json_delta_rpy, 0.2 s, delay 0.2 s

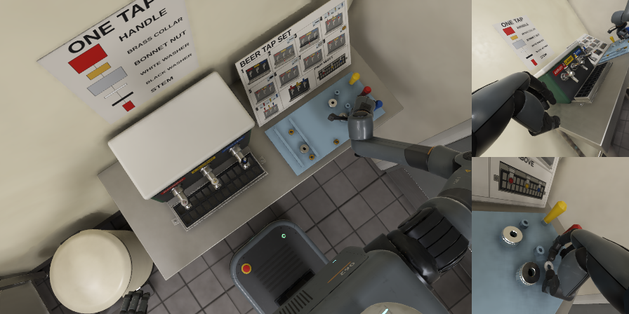R 354 -554 811, -8 -8 -99, 41 -91 4, 7, tips 17 29 107, 25 60 109, 6 44 67, -13 41 59. L 330 371 976, 37 -39 -84, -61 59 -54, 22, tips 17 -27 123, 25 -66 124, 6 -66 125, -14 -66 121. Base. Camera 316 44 2107, 15 -13 -98, -65 -76 0

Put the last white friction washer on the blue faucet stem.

{"right": {"position": {"x": 3.3, "y": 16.6, "z": 25.7}, "rotation": {"roll": 0.0, "pitch": -0.1, "yaw": 2.5}, "grip": 0.00, "middle": {"middle_x": 0.0, "middle_y": 0.5, "middle_z": -0.9}, "ring": {"ring_x": 0.0, "ring_y": 0.6, "ring_z": -1.0}}}
